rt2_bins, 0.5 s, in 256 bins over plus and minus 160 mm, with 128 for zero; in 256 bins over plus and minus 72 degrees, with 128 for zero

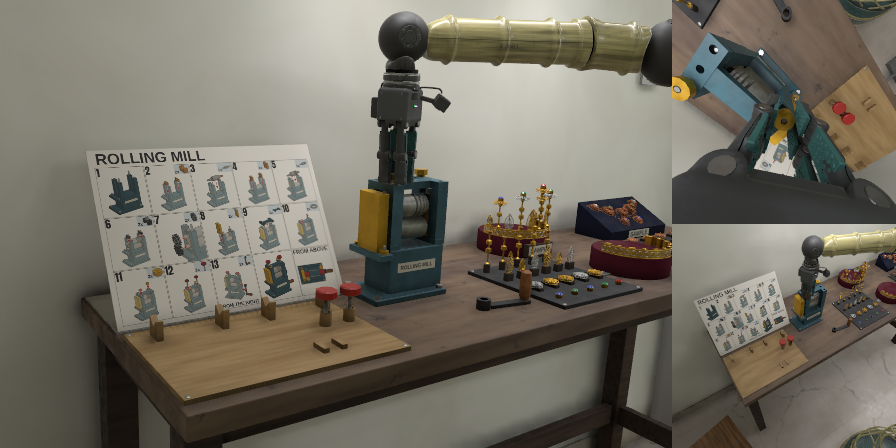R 741 -423 228, 0 0 -100, 7 100 0, 21. Base. Camera 369 740 400, 37 -90 -22, -92 -39 4

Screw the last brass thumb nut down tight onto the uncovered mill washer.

0 128 128 128 127 129 64 183 128 128 128
